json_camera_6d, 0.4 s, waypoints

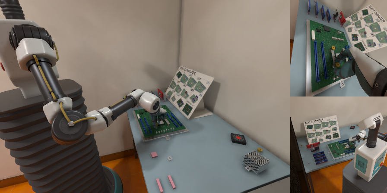R 62 155 760, 7 90 43, 39 -42 82, 21, tips 15 29 124, 24 64 125, 7 65 125, -10 40 66, -21 39 59. Base. Camera 510, -6 -91 -41
{"arm": {"position": [0.062, 0.155, 0.760], "rotation": [-0.919, -0.104, 0.380, 0.387, -0.421, 0.820], "gripper": 0.021, "thumb": [0.015, 0.029, 0.124], "index": [0.024, 0.064, 0.125], "middle": [0.007, 0.065, 0.125], "ring": [-0.010, 0.040, 0.066], "little": [-0.021, 0.039, 0.059]}, "base": [0.000, 0.000, 0.000]}

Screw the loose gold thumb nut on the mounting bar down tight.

{"arm": {"position": [0.064, 0.153, 0.760], "rotation": [-0.922, 0.206, -0.329, -0.386, -0.388, 0.837], "gripper": 0.021, "thumb": [0.015, 0.029, 0.124], "index": [0.024, 0.064, 0.125], "middle": [0.007, 0.065, 0.126], "ring": [-0.010, 0.040, 0.066], "little": [-0.021, 0.039, 0.060]}, "base": [0.000, 0.000, 0.000]}
